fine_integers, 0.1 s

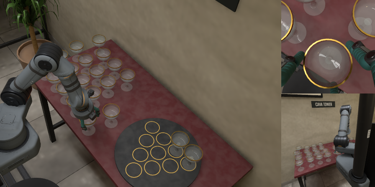R 429 -16 109, 26 22 -94, 93 -33 17, 91. Base. Camera -74 -862 1416, 48 46 -75, 76 -65 8
42895,-1632,10904,-24805,-17984,-5349,9099,0,0,0

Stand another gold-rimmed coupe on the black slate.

42895,-1633,11004,-24800,-17992,-5345,7684,-1,19,-1
